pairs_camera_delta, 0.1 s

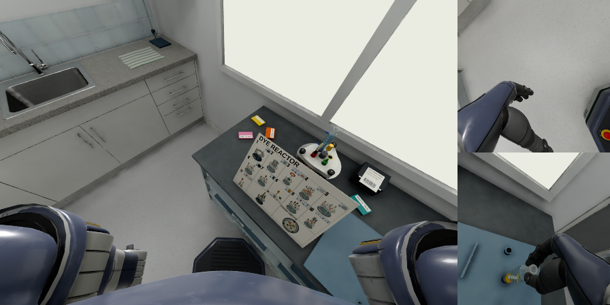R 714 492 384, 0 57 82, 92 -32 22, 11, tips 15 31 124, 24 56 126, 6 59 126, -10 40 61, -21 40 55. L -467 602 770, 43 79 44, 71 1 -70, 96, tips 15 12 123, 21 -106 124, 4 -106 125, -13 -107 122, -28 -104 102. Base. Camera 1570, 0 -57 -82

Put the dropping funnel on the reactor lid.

R: position x=+0 y=-7 z=-10 rotation rx=+0.0 ry=-0.1 rz=+0.0 grip=-11 thumb thumb_x=+1 thumb_y=+10 thumb_z=-2 index index_x=-1 index_y=-5 index_z=-2 middle middle_x=+0 middle_y=-6 middle_z=-2 ring ring_x=+0 ring_y=+1 ring_z=-3 little little_x=+0 little_y=+0 little_z=-2 | L: position x=+0 y=+0 z=+0 rotation rx=+0.0 ry=+0.1 rz=-0.1 | base forward=+0 left=+0 turn_left=+0.0
